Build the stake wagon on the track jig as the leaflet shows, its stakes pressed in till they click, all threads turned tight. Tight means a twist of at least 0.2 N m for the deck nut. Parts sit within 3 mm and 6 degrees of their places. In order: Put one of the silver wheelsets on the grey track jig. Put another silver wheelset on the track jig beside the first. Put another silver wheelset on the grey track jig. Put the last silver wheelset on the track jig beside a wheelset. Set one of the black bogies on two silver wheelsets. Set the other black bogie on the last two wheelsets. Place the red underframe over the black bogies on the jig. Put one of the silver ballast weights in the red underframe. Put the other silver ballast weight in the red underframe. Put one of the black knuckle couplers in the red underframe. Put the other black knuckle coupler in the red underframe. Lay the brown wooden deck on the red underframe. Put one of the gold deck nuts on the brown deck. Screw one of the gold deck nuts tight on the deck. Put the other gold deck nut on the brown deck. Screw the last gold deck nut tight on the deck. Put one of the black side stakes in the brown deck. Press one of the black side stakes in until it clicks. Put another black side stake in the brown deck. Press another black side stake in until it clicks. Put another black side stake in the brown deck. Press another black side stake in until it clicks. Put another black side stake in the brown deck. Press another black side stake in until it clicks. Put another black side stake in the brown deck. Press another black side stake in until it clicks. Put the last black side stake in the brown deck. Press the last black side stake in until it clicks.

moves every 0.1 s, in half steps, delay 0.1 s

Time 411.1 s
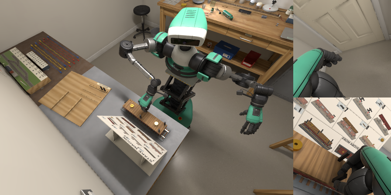C556 R490718368494600493431491428004t515532624i516558626m506545563r490543556l478542551e457654455 L634699333500600500525500597096t515512623i521394624m504394625r487393622l472396602e670702417

Rt500499500i499505500m500500505r500498507l501498506
Ri500501500m500500502r500499504l500499504
R500496500t500501500m500500502l500500502
R500486500r500500502l500500502e502486501
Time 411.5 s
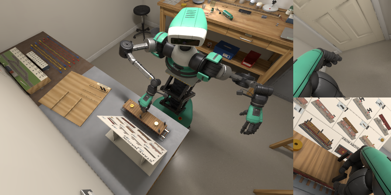C556 R490718368494600493431491428009t515530624i515564625m507544569r490541562l478539557e457654455 L634699333500600500525500597096t515512623i521394624m504394625r487393622l472396602e670702417

R500474500503498500500
R500464500504496498500m500500502r500500502
R498462499506492495500m500500502r500500502l501500501
R497474500509490494500m500500502
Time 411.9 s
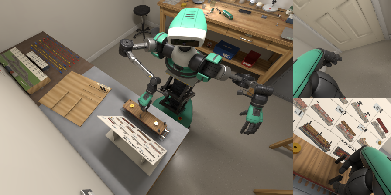C556 R490713368495600495432493427009t515530624i515564625m507544571r490541564l478539558e457651456 L634698333500600500525500597096t515512623i521394624m504394625r487393622l472396602e670702416

R497484500509492494500m500500502l500500501
R497490500506494495500r500499501
R498494499m499500502
R500498500501498498500
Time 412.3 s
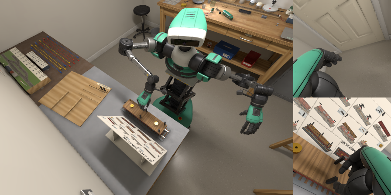C556 R490710369500600500436500423009t515530624i515564625m507544573r490540566l478539559e456650458 L634699333500600500525500597096t515512623i521394624m504394625r487393622l472396602e670702416

hold
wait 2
Rt500505500i500496500
hold
Rt500505500i500495500
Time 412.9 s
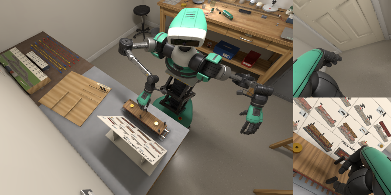C556 R490710369500600500436500423005t515532624i516562625m506543575r490540566l478539559e456650458 L634699333500600500525500597096t515512623i521394624m504394625r487393622l472396602e670702416

Rt500504500i500495500
Rt500504500i500495500
Rt500504500i501495500
Rt500504500i501495500
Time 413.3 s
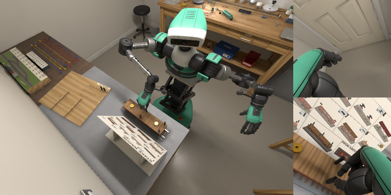C556 R490710369500600500436500423000t515538624i516556626m506544575r490540566l478539559e456650458 L634699333500600500525500597096t515512623i521394624m504394625r487393622l472396602e670702416

Rt500504500i501495500
Rt500501499i500498499
R502502501t501507498i501493498m500500498r500500499l501500499
R502506501t501506498m501500497r500500497l501500497
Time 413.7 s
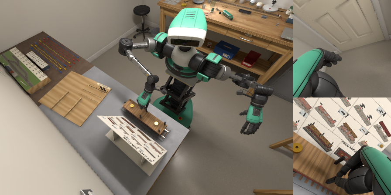C556 R490710369500600500436500423000t515540624i517552626m506544575r490540566l478539559e456650458 L634699333500600500525500597096t515512623i521394624m504394625r487393622l472396602e670702416

R502510501t500505499i501495499m501500497
R500514500m500500497r500500497l500500498
R500520500t501507498i501493498m500500497r500501498l500501498
R499522502t501511496i501489496m500500497r500501498
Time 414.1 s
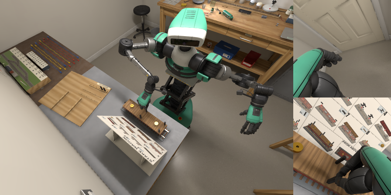C556 R490711368500600499436499423000t515540624i517551626m506544570r490540563l479540556e456651458 L634698333500600500525500597096t515512623i521394624m504394625r487393622l472396602e670702416

R499522502t501513495i502488495m500500497r500500497l500501498
R499514502t501513496m500500497r500500497l500501498
R499506502m500500497l500501498
R500500500m500500497r500501498l500501498
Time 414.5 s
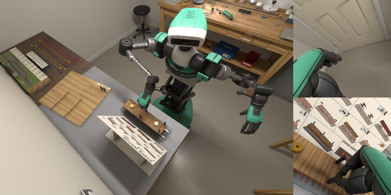C556 R490711369500600499436499423000t515541624i517551625m506544567r490540560l478541554e456651458 L634698334500600499525501597096t515512623i521394624m504394625r487393622l472396602e670702416

R500492500r500501498l500501498e502492501
R500490500m500501498l500500498e504488501
Rr499501498
Rm500501499
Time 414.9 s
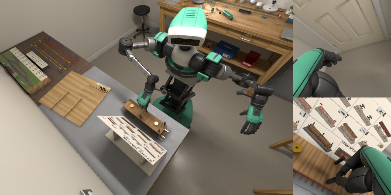C556 R490710369500600500436500423000t515542624i518551626m506544563r490541557l478542551e456650458 L634698333500600500525500597096t515512623i521394624m504394625r487393622l472396602e670701417

Rr500501499
Rr500501499
R499496502t501511496r500501500
R494486505t501505497i500494497m500499502r500500502l500499501
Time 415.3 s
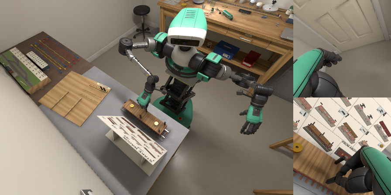C556 R490710369500600500436500423000t515542624i518551626m506545563r490542556l478542551e456650458 L634698333500600500525500597096t515512623i521394624m504394625r487393622l472396602e670702416

R483478510t501495499i499505499m500500506r500498506l501498505
R457476526500498500500t500487500i498513500m500499510l500499505
R432482545500496500500i498513501r500499507l501499507
R409490561500494500500e462514596
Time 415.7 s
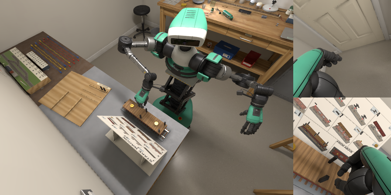C556 R484706372500600500437500422003t515534624i516560625m506544571r490541562l478540556e454649462 L634699333500600500525500597096t515512623i521394624m504394625r487393622l472396602e670702416

R397496567500494500500m500500502r500500502l501499503e466518608
R392500571500494500500r500500501e473520615
R392502571500494500500
R392500571500494500500
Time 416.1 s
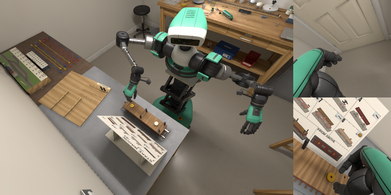C556 R467705383500600499440500420011t515529624i515565626m506544574r490540565l479539560e447653483 L633698333500600500525500597096t515512623i521394624m504394625r487393622l472396602e670702417

R391502572502494501500
R389500571500494500500
R390500570500494500500
R392500571500494500500
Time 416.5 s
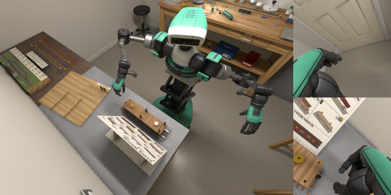C556 R442705399500600499444499417011t515529624i515565626m506544574r490540566l479539560e446660503 L634699333500600500525500597096t515512623i521394624m504394625r487393622l472396602e670701417

R392502571502494501500
R392506571502494501500
R392512571500494500500
R392516571500494500500
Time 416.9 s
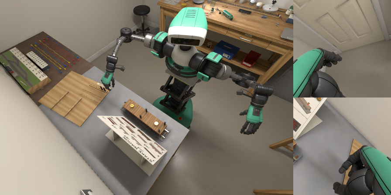C556 R421706413500600499448500415011t515529624i515565626m506544574r490540566l479539560e449665516 L634698333500600500525500597096t515512623i521394624m504394625r487393622l472396602e670701417

R392526571500494500500
R396536569
R404546564499496502500
R424552549500496500500
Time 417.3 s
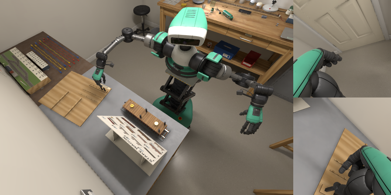C556 R399712426501600499451499413011t515529624i515565626m506544574r490540566l479539560e451669522 L634698333500600500525500597096t515512623i521394624m504394625r487393622l472396602e670701417

R447552534502496501500e497502498
R473540518e496498495
R487524508
R498510503499500502500
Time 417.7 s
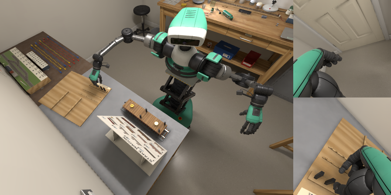C556 R390721432501600499453500412011t515529624i515565626m506544574r490540566l479539560e451670522 L633699333500600500525500597096t515512623i521394624m504394625r487393622l472396602e670702417

hold
R502500501
hold
hold
R498506499
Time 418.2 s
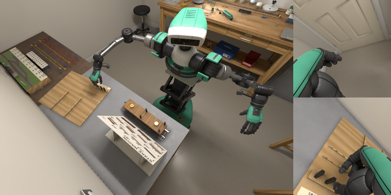C556 R390722433500600498453499412011t515529624i515565626m506544574r490540566l479539560e451670522 L634698333500600500525500597096t515512623i521394624m504394625r487393622l472396602e670702417

R498516499
R501530498501500498500
R501540498
R500542500
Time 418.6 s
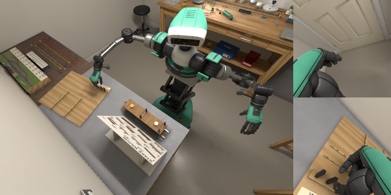C556 R390725432500600499453499412011t515529624i515565626m506544574r490540566l479539560e451670521 L634698333500600500525500597096t515512623i521394624m504394625r487393622l472396602e670702417

R499538502
R500526500
R500516500
hold
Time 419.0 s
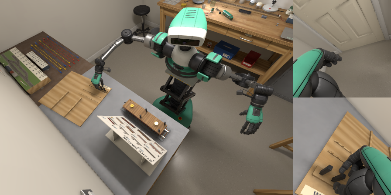C556 R389732432501600499453500412011t515529624i515565626m506544574r490540566l479539560e450671520 L634698333500600500525500597096t515512623i521394624m504394625r487393622l472396602e670702417

hold
hold
Rt500505500i500494500
hold
Ri501493499
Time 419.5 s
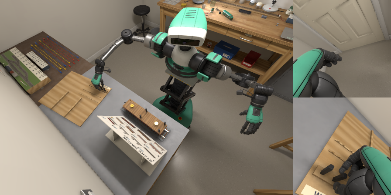C556 R389733432501600499453499412011t515529624i515565626m506544574r490540566l479539560e450672520 L634698333500600500525500597096t515512623i521394624m504394625r487393622l472396602e670702417

Rt500504500i501493500
Rt500504500
Rt500504500i501494500
Rt501502499i501495498
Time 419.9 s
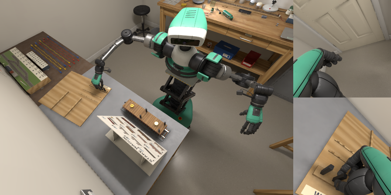C556 R389733432501600499453499412000t515535624i516556627m506544574r490540566l479539560e450672520 L634698333500600500525500597096t515512623i521394624m504394625r487393622l472396602e670702417

Rt501507497i501491496m500500498r500500499l500501498
Rt501511496i502488495m500500497r500500497l500500497
Rt501512496m500500497l501500497
R503492500m500500497r500500497l501500497
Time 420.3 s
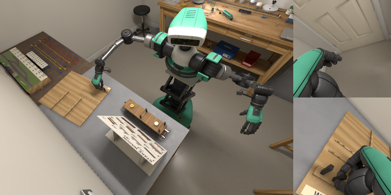C556 R389733432501600499453499412000t515535624i516554625m506544573r490540564l479539558e450672520 L634698333500600500525500597096t515512623i521394624m504394625r487393622l472396602e670702417

R503476500m500500497r500500497
R500450500m500500497l500500498
R500422500m500500497r500500497l500500498
R507408493500502500500
